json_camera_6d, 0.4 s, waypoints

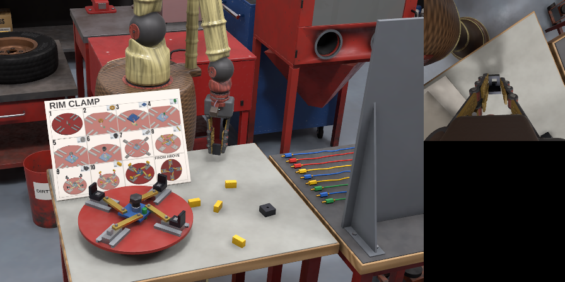R 19 17 2063, -4 88 47, 98 12 -14, 27. Base. Camera 1041, 4 -88 -47
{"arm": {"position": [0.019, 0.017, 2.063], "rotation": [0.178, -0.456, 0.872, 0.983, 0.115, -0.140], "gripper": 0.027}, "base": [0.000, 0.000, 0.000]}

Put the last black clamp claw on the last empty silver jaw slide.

{"arm": {"position": [0.014, 0.061, 1.924], "rotation": [0.235, -0.450, 0.862, 0.971, 0.147, -0.188], "gripper": 0.018}, "base": [0.000, 0.000, 0.000]}
